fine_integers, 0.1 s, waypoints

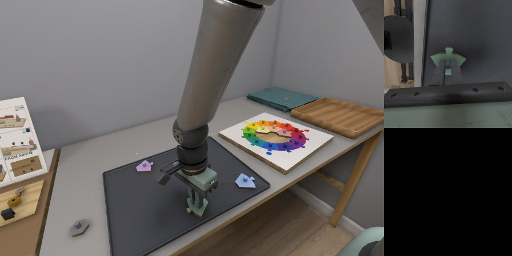R 403 176 28, 0 0 -100, 96 27 0, 11. Base. Camera 95 323 437, 79 -39 -47, -47 -88 -7
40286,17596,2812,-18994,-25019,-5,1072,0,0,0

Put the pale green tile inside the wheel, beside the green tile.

40321,17580,2874,-19031,-24991,-7,0,0,-62,0
